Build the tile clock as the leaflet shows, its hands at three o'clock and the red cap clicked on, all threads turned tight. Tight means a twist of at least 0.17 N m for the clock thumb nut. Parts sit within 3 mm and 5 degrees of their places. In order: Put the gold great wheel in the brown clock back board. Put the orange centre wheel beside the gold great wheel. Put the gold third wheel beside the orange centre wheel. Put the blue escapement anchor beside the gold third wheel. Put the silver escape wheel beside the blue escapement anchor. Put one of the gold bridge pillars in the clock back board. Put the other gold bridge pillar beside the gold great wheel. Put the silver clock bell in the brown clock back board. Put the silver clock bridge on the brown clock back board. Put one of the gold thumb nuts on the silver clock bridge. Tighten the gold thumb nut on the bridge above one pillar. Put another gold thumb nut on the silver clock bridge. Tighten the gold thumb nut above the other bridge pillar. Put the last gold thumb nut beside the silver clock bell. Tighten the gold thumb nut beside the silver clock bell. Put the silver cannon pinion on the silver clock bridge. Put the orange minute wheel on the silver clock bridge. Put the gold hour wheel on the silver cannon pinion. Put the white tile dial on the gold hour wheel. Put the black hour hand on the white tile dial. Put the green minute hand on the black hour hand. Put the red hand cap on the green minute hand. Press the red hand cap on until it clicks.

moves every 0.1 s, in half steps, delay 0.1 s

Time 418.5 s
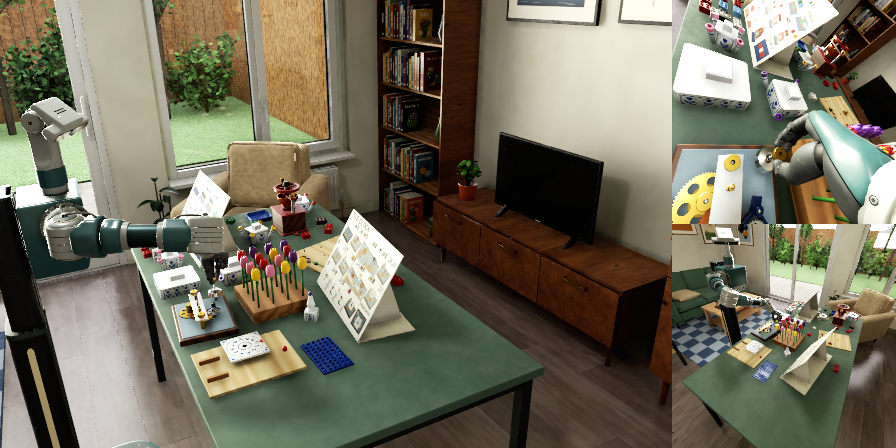C522 R389728695500600500516500599016t514530624i524561626m507561625r490543556l478542551e409648598

hold
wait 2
R499508502
R500516500
R500520500
R499518502
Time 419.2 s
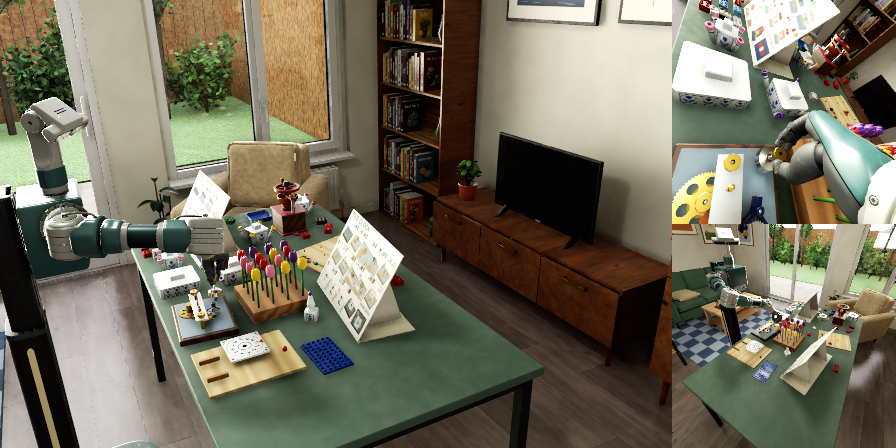C522 R389729695500600500516500599016t514530624i524561626m507561625r490543556l478542551e409649598

hold
R497504500
hold
hold
R497504500
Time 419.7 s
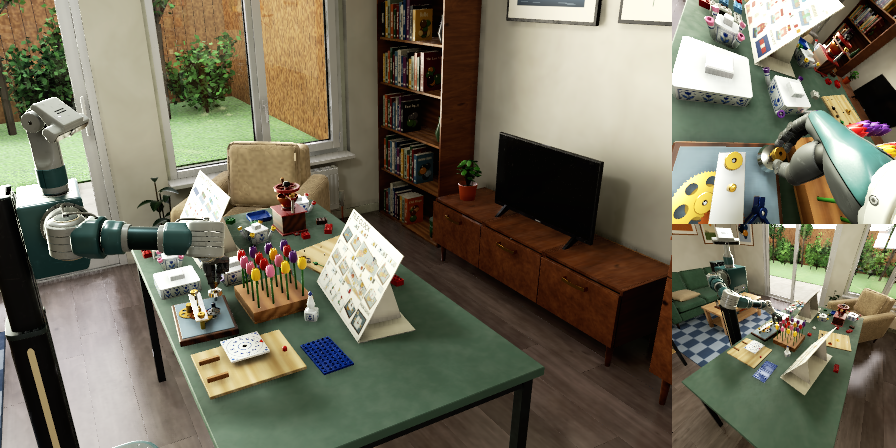C522 R389732695500600500516500599016t514530624i524561626m507561625r490543556l478542551e409651599

R497508500
R497508500
hold
hold
R497502500497544500500t502509498i499494498e497534500
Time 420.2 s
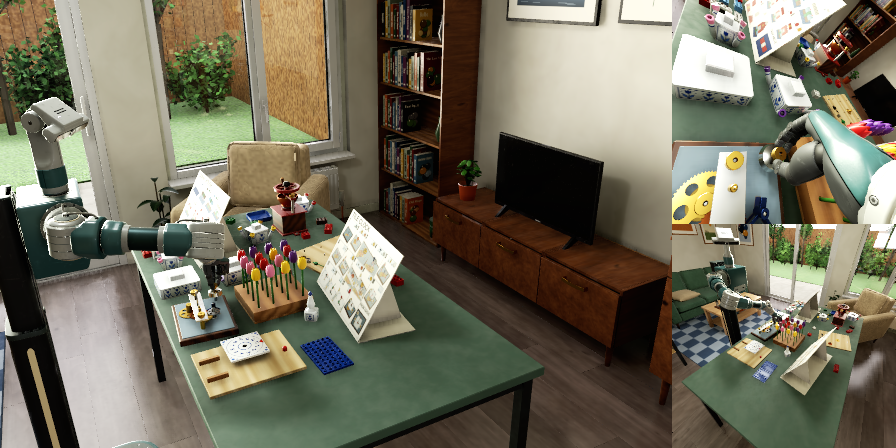C522 R389733695500600500516500599016t514530624i524561626m507561625r490543556l478542551e409652599

R499502502497588500500t502510498m499496498
R499500502498612499500m499495498e484574540
R500500500498618499500t503512497i498494498e480558567
R500500503498618499500t503514496i498493498m500495498
R500500503498618499500
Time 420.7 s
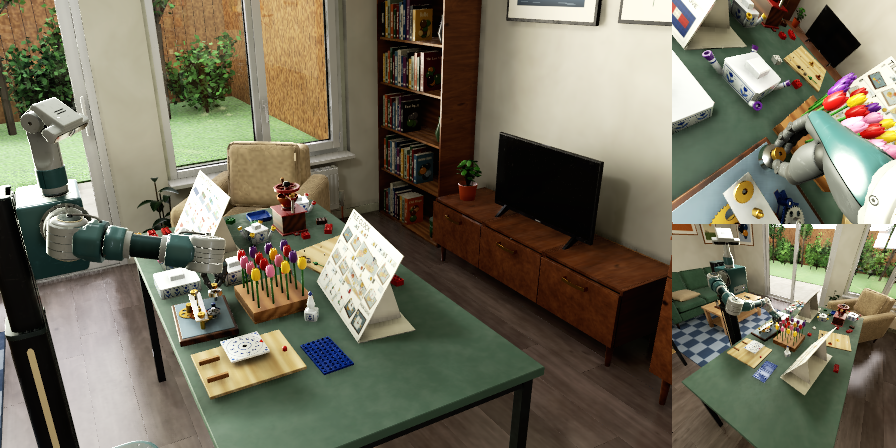C522 R389733695499600500576501565015t515530624i524560625m506560625r490543556l478542551e406665606

R502500501498618499500e457556587
R502502501497614498500t502512497i499495498m500497499e456540584
R499502502497576498500t501505499i500498500m500499500
R499502502500526497500t501500500i500501500m500501500
R500502500501464498500t501499500i500502500m500501500e518476481
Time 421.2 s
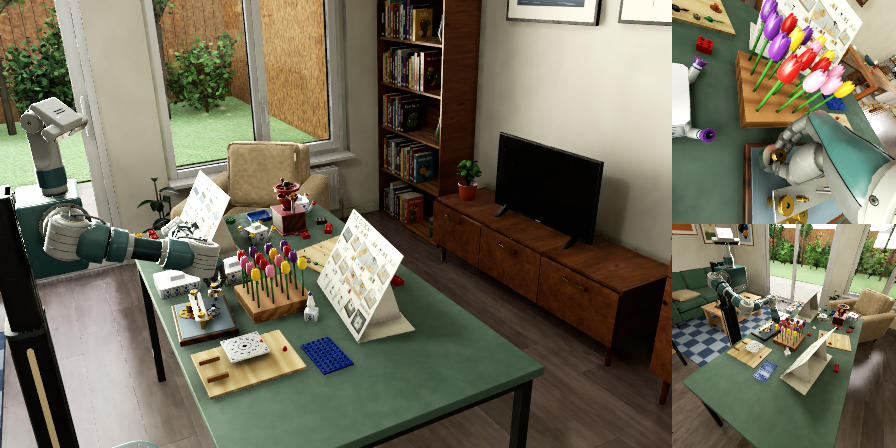C522 R389733695500600500597500478016t513529625i523560625m506560625r490543556l478542551e397676625

R500502500500416500500t501499500i500503500m500502500
R498500499500390500500t501499500i500503500m500502500e543448425
R497498498500384500500t500499500i500503500m500502500e539444415
R496498499501382498500t500499500
R494498501503382500500m500501500e526442421
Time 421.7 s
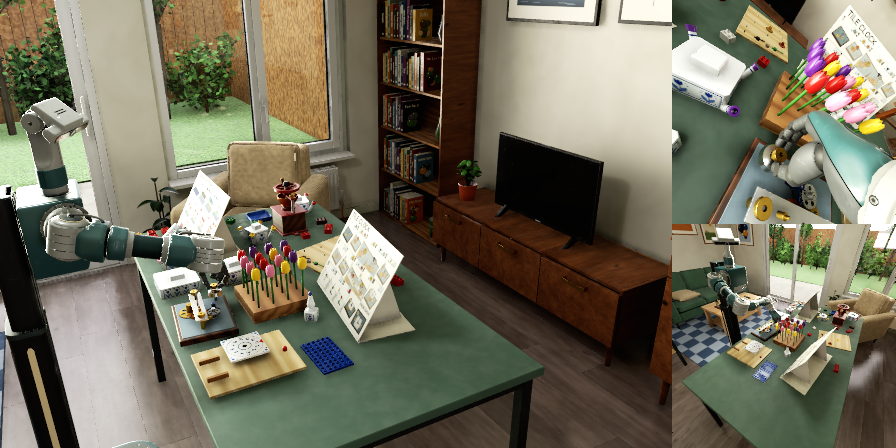C522 R389734695500600500590500543022t515526625i523563625m506562625r490543556l478542551e405667612

R494498501502382501500t500501500i500502500m500502500r500499502l500499502
R497496500502388501500t501505499i500498500m500499500r500497510l501497509e515422461
R499496502504426501500t501504499i500499500m500499500l501498508
R499496502504474501500t501507498i500497499m500497499r500499505l501499504
R494500501500534500500t501511497i499495498m500496498r500501498l500501498
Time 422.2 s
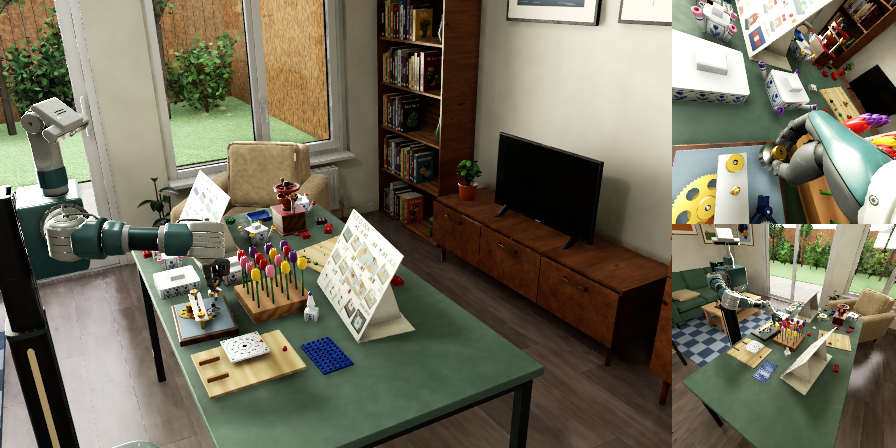C522 R389733695500600500520500598019t515529624i523564625m506563625r490540564l479539558e409651600

R496500502497584500500t501509498r500500497l501500497e491562516
R498498503500612500500t501509498r500500497
R499498504500618500500t502510498i500495499m500496499r500500497l501501498e480558567
R500498503498618499500t502512497l500500498
R502500504498618499500m499496499r500500497l500500498
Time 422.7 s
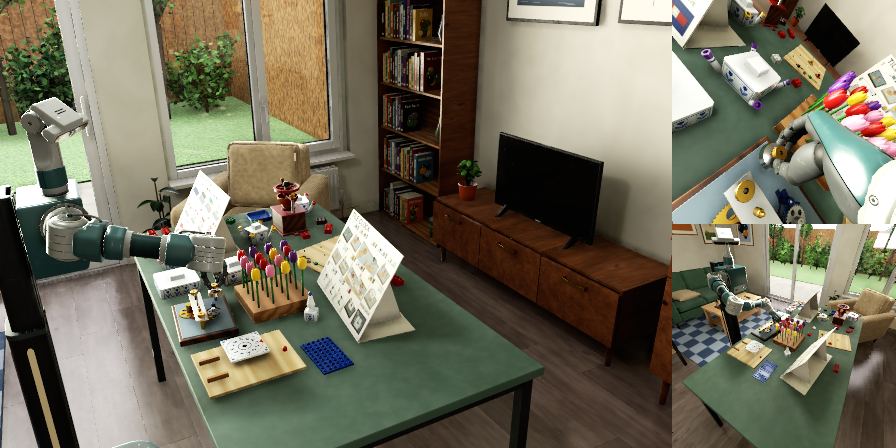C522 R389734694499600500576501564016t514531624i523562625m506561624r490540561l479539556e407664606

R502500504500618497500t503513496i499496499l500500498e458554588
R500500503497612498500t503511497i499497499m500497499e459536584
R502498501497576498500t502504499i500499500m501499500r500501500l501500500
R502498501498526499500t501500500i500501500m501501500r500500501l500500501
R502500501501464498500t501499500i500502500m500501500e515478481
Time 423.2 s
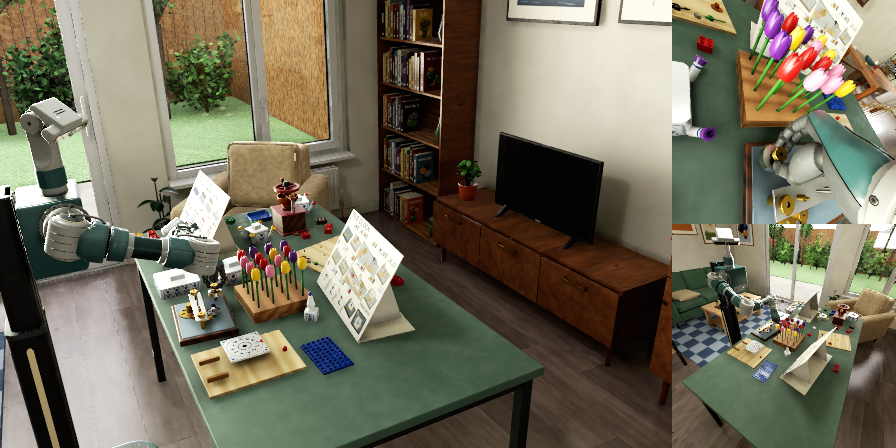C522 R389733695499600500598501478016t513530624i523561625m506561624r491540558l479540553e398675626

R502500501501416498500i500503500m500502500r500500501l500500501
R500498500501390498500t501500500i500502500e541446426
R498498499500384500500
R496498499500382500500t500501500e533444414
R496498499503382500500t500502499
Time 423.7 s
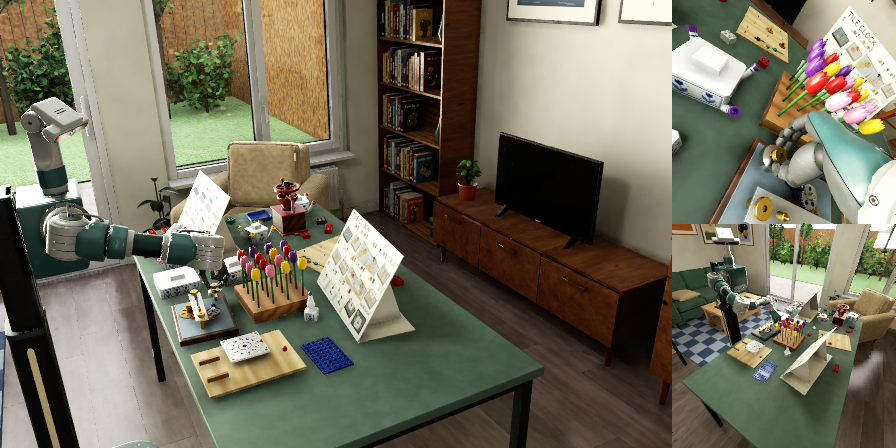C522 R389734695500600500590500543022t514527624i523564625m507563624r491540560l479540554e405666613

R496498499503382500500e519434438
R496498499502388501500t501503500i500500501m500499501r499500506l500499505
R499496502503426500500t501503501i500502501m500497501
R498496503504476501500m500501500
R496498502500536500500t501501500i500499500m500499500e497530500
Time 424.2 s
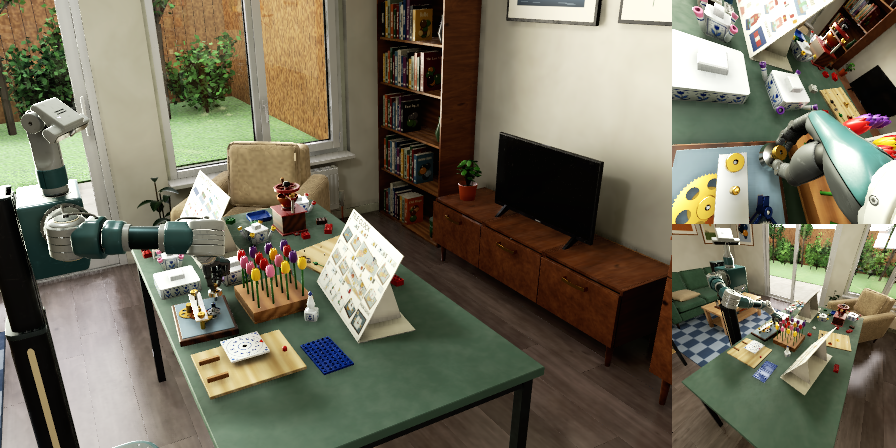C522 R389734695501600499519501598019t515530624i524565625m507562626r490540564l479539558e409650601

R497500500499584502500t501506498i500495499m500497499r500500499l501501499
R499500502500610500500t501508497m499495498r500500497l501500497e486568541
R500500503498618499500t501509498i499496499l501500497
R499498504498618499500t502509497i499495498r500500497l501500497e473554584
R499498504498618499500t503511497m500497499r500500497
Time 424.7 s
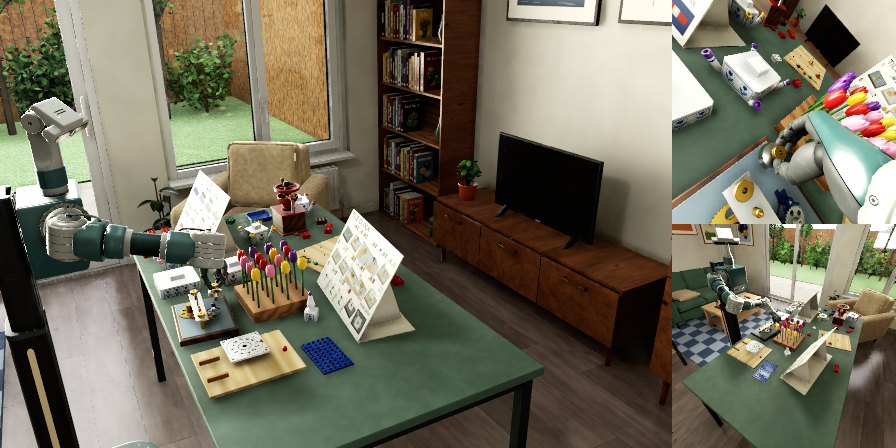C522 R389734694499600500576501565015t514531624i524563625m506560624r490540563l479539557e407663607

R500498503500618497500t504513496i499496499l500500498e458554588
R500498503500614497500t504510497i500497499m500498499r500500498
R502498504498576499500t502504499i500499500m500499500r500501500
R502498504498528499500t501500500i500501500m500501500r500500501l500500501
R502498504500466497500t501499500i500502500m500502500e516476484
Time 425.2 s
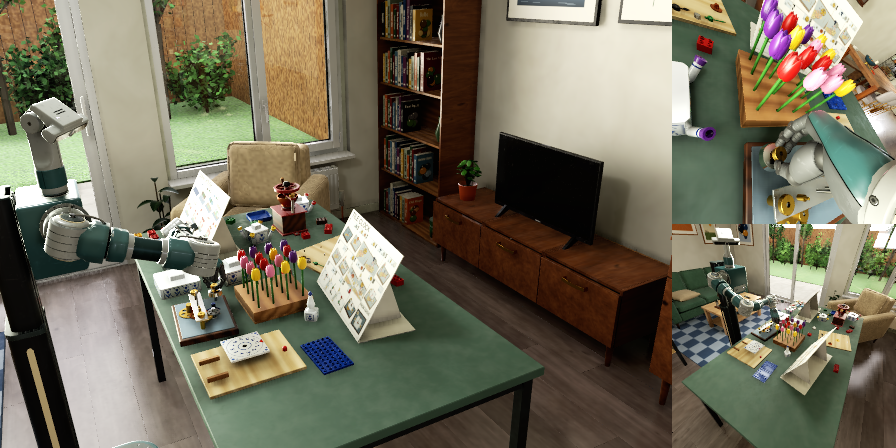C522 R389734694499600500598501478015t512531624i523561625m506560624r490540560l479539554e398676625

R500498503501416498500t502499500r500500501
R500498500501390498500i500501500e544446423
R497498498501384498500
R497498498500382500500e533442414
R498498499502382501500t499503500
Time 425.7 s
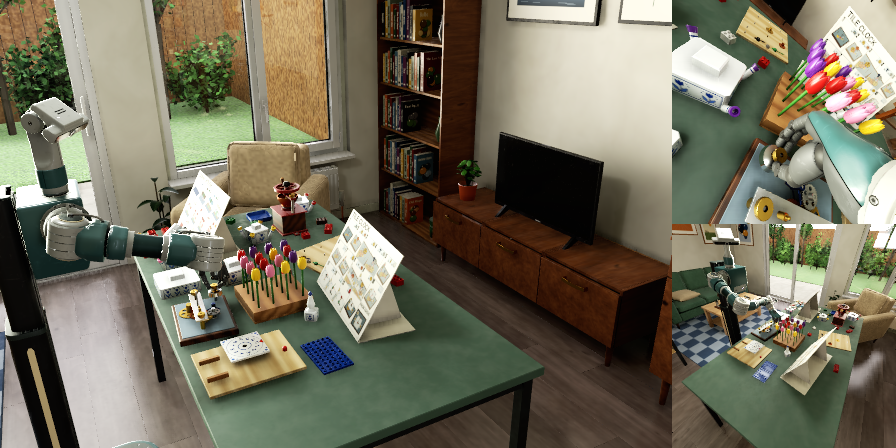C522 R389734695500600500590500543020t514527624i523563625m506561624r490540561l478539555e405667613

R497498500502382501500t500501500m500502500r500500501l501500501e520432436
R496498499503388500500t502500500i500501501m500500501r500500505l500500504
R499496502503426500500t502502500m500501501r500500504
R499496502503476500500t502508498i500498499m500497499r500500501l500500501
R496500502499536502500t502514497i499495498m500495498r500500497l501500497e497530500
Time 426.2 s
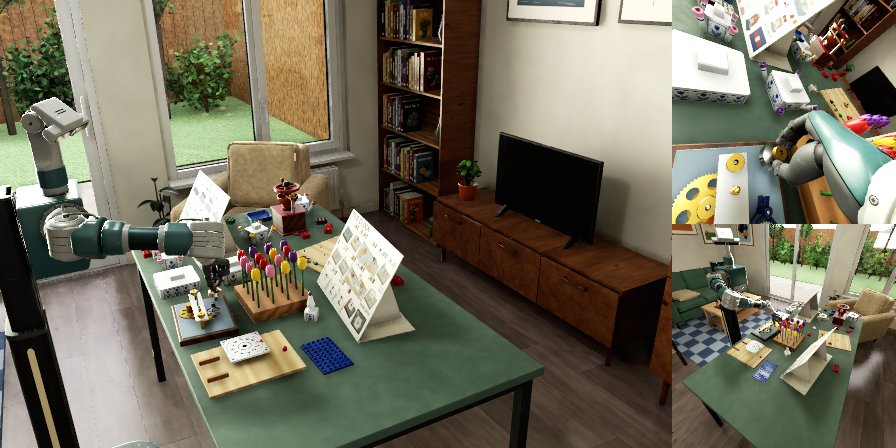C522 R389734695501600499519500598019t515529624i523564625m506563625r490540565l478539559e409651600

R497500500499586502500t501512497e493560514
R498500503500612500500t502511497i499495499m500495499r500500497
R499500504501618498500t502511497r500500497l501501498e480564564
R499500504500618497500l501501498
R502500504498618499500t502512496r500500497l500501498e466552588
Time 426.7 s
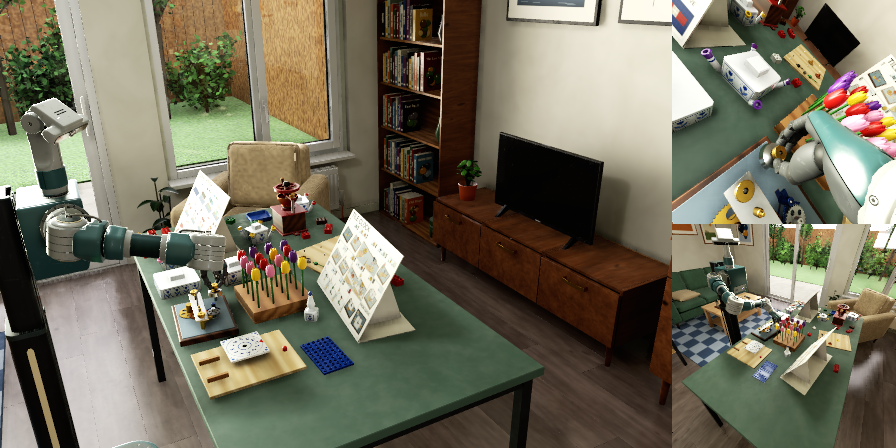C522 R389734694499600500576501565015t514532624i523562625m506560624r490540561l479539555e407663607

R502500504498618499500
R502500504498612499500t504514496i500497499m500497498r500501497l500500498e455550578
R502500501497576498500l500501498
R502498501498534499500t505514496
Rt505514496m500497499r499501499
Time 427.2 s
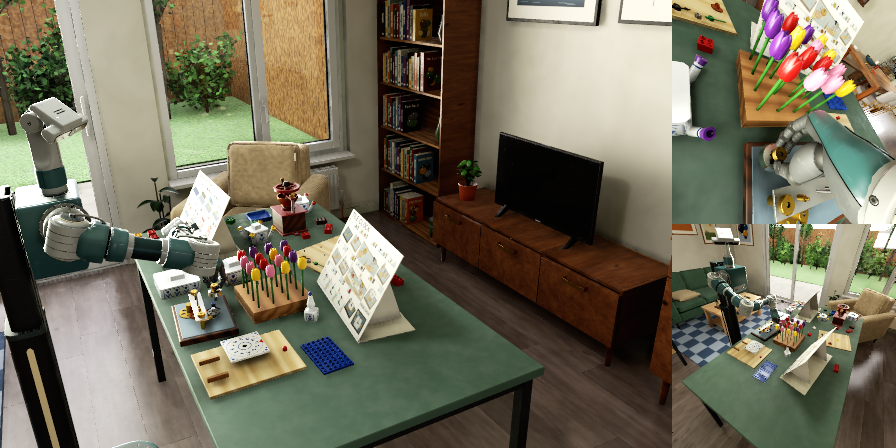C522 R389734694499600500598501478015t513531624i523561624m506560624r491541557l479540552e398676625

Rl500501499
Rt504511497i500498499
R503500502500500497500t501504499i500499500m500499500
R503500502500494497500t500499500i500501500m500501500r501499500l500499501
R502500504501458498500t500499500m500502500
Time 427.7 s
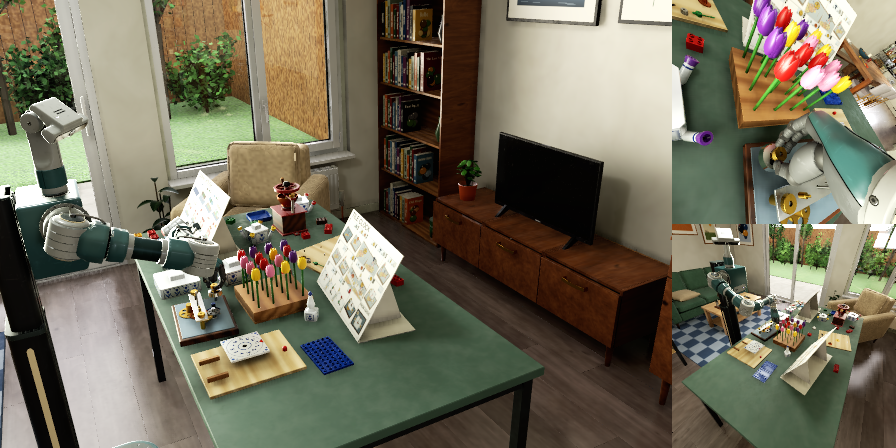C522 R389734694500600500597500475016t513530624i523561624m506560624r490542556l478542551e397676626

R500500503501416498500i500502500e537460443
R498498499501390498500i500501500
R498498496500384500500e541440416
R497498498500384500500
R498498499502384501500e526440421
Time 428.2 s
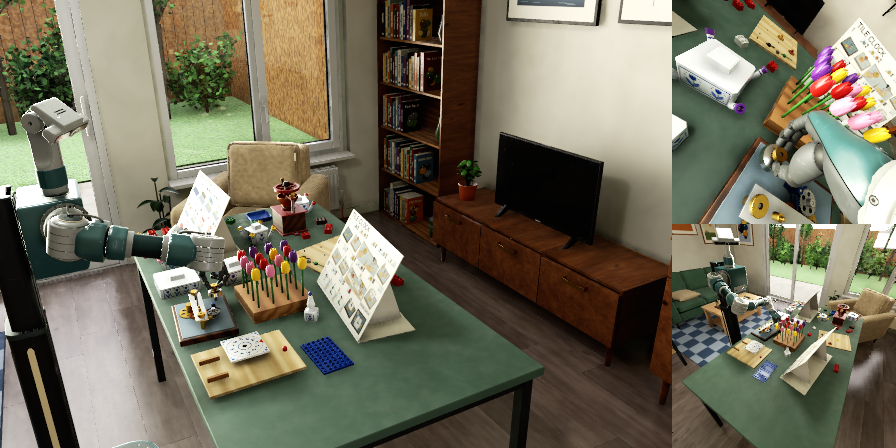C522 R389734695500600499585500552020t513527624i523563624m506562624r491541557l478541552e405667613

R496498499502382501500
R496498499503388500500t502502500i500503501m500500501r499500509l501498508e513426463
R497496500504426501500i500502501m500501501
R499496502503476502500t502507499i500499500m500498500r499500506l501499505
R497500500499536502500t502512497i499494499m500495498r500501498l500501498
